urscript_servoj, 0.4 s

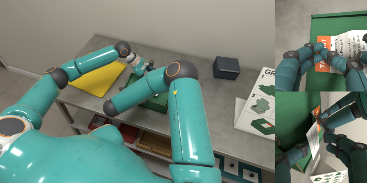R joints 115 11 -113 105 53 -104 140, 479 -16 976, 85 -39 -35, 38 -1 93, 22, tips 0 -22 145, 12 16 146, -12 17 147. L joints 70 35 -47 80 85 -67 44, 554 -16 957, 14 -63 -77, -98 2 -19, 0, tips 0 6 144, 12 -2 146, -12 -2 145. Torso joints 483. Base. Camera -40 -137 1633, 58 21 -79, 34 -94 0
servoj([2.0076, 0.1868, -1.9689, 1.8263, 0.9258, -1.8130, 2.4421]) # right
rq_move(211) # right
set_thumb([0.000, -0.022, 0.145]) # right
set_index([0.012, 0.016, 0.146]) # right
set_middle([-0.012, 0.017, 0.147]) # right
servoj([1.2189, 0.6100, -0.8189, 1.4049, 1.4897, -1.1618, 0.7654]) # left
rq_move(255) # left
set_thumb([0.000, 0.006, 0.144]) # left
set_index([0.012, -0.002, 0.146]) # left
set_middle([-0.012, -0.002, 0.145]) # left
set_torso([0.483])
set_base([0.000, 0.000, 0.0000])

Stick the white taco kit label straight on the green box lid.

servoj([2.0439, 0.1811, -1.9895, 1.8327, 0.9536, -1.7905, 2.4611]) # right
rq_move(214) # right
set_thumb([0.000, -0.021, 0.145]) # right
set_index([0.012, 0.017, 0.146]) # right
servoj([1.2179, 0.6099, -0.8224, 1.4036, 1.4868, -1.1644, 0.7651]) # left
set_thumb([0.000, 0.005, 0.144]) # left
set_index([0.012, -0.002, 0.145]) # left
set_middle([-0.012, -0.002, 0.146]) # left
set_torso([0.482])
